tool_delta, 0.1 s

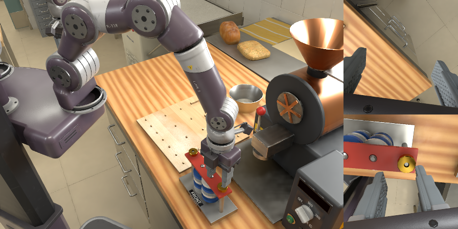R 86 666 538, 0 100 0, 69 0 -72, 42. L -418 531 1056, 0 100 0, -90 0 44, 94. Base. Camera 847, -4 63 78, 100 7 0

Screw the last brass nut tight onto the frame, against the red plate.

R488472487500500485540 L500500500500500500500 B500500500
